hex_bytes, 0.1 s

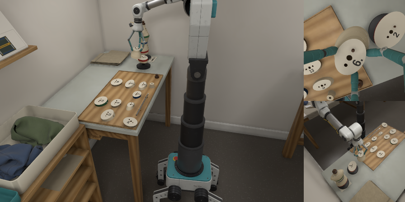R -126 655 1744, -7 100 -3, 95 7 30, 55, tips 0 -42 199, 27 15 198, -24 15 198. Base. Camera 1652, -1 55 84, 100 3 0

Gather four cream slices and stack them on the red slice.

8A789682F7F07DA7E3C5F800800800800800800800800800800800800
